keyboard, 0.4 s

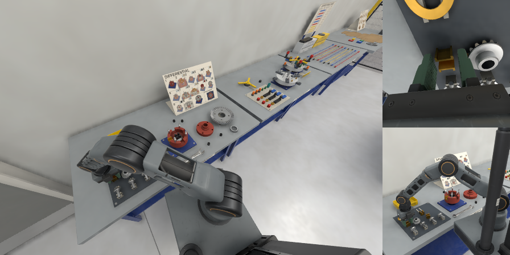R -408 680 224, 0 100 0, 83 0 56, 37. Base. Camera 1564, 0 77 63, 100 0 0

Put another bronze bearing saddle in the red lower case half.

> f4 x37
